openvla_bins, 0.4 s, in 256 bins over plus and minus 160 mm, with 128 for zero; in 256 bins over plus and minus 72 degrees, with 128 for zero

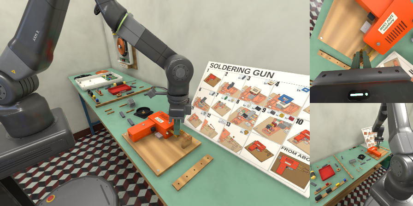R 80 99 516, 6 88 47, 17 -47 86, 8. Base. Camera 402, -5 -88 -47

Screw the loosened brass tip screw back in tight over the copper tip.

127 128 129 128 128 128 0 128 128 128
